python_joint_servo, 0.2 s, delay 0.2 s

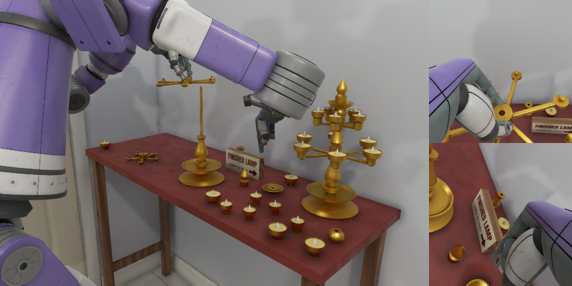R joints 54 60 -45 98 69 -48 -9, 506 -270 122, 0 0 -100, 82 57 0, 0, tips 21 44 80, 18 48 125, 6 44 74, -10 40 66. L joints 61 13 -30 118 25 -98 59, 513 1 313, 5 -45 -89, -100 -9 -2, 11, tips 15 -29 124, 15 -66 125, 6 -45 63, -10 -43 56. Torso joints 465. Base. Camera -406 -649 431, 82 49 -29, 51 -86 1
right.servo_j([0.945, 1.046, -0.792, 1.705, 1.203, -0.841, -0.150])
right.gripper.move(0.000)
right.move_thumb(0.021, 0.044, 0.080)
right.move_index(0.018, 0.048, 0.125)
right.move_middle(0.006, 0.044, 0.074)
right.move_ring(-0.010, 0.040, 0.066)
left.servo_j([1.070, 0.224, -0.524, 2.065, 0.432, -1.718, 1.025])
left.gripper.move(0.011)
left.move_thumb(0.015, -0.029, 0.124)
left.move_index(0.015, -0.066, 0.125)
left.move_middle(0.006, -0.045, 0.063)
left.move_ring(-0.010, -0.043, 0.056)
torso.move(0.465)
base.move(0.000, 0.000, 0.000)

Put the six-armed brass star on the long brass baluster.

right.servo_j([0.945, 1.048, -0.792, 1.708, 1.202, -0.842, -0.147])
right.move_thumb(0.021, 0.044, 0.081)
right.move_index(0.017, 0.048, 0.125)
right.move_middle(0.006, 0.043, 0.074)
left.servo_j([1.235, 0.224, -0.723, 2.043, 0.644, -1.644, 1.087])
left.gripper.move(0.000)
left.move_thumb(0.018, -0.047, 0.118)
left.move_index(0.017, -0.049, 0.119)
